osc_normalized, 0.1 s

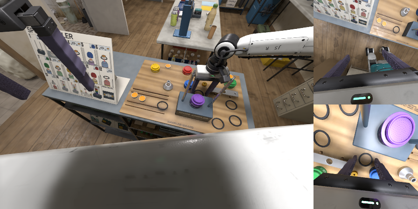R 449 -272 22, 0 0 -100, 20 98 0, 70. L 301 197 307, 0 0 -100, 7 -100 0, 128. Base. Head -6 60. Camera 136 -7 487, 49 -5 -87, -10 -99 0

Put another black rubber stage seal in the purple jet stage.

[0.000, 0.000, 0.000, 0.000, 0.000, 0.000, 0.51, 0.000, 0.000, 0.000, 0.000, 0.000, 0.000, -1.00, 0.000, 0.000, 0.000, 0.000, 0.000]
